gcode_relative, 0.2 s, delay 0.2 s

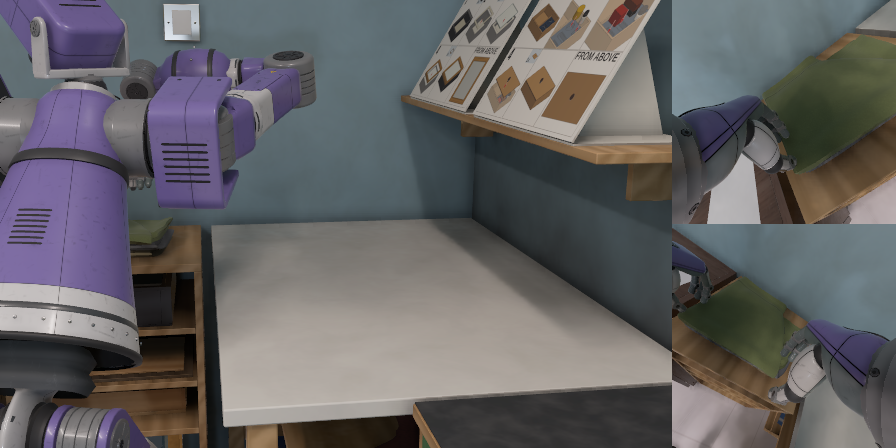R 453 37 169, -15 2 -99, 96 24 -14, 55, tips 15 12 124, 21 82 125, 4 81 125, -12 82 122. L 466 276 83, -2 -4 -100, -99 -12 2, 31, tips 15 -24 124, 21 -70 126, 4 -70 125, -13 -70 122. Base. Camera -1175 -477 463, 97 6 -22, 6 -100 1

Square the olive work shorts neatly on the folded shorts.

T1 G91 G1 X0.0 Y0.0 Z0.0 A0.0 B0.0 C0.0 S54.9
T2 G91 G1 X0.3 Y-0.1 Z-8.5 A0.0 B0.0 C0.0 S31.2
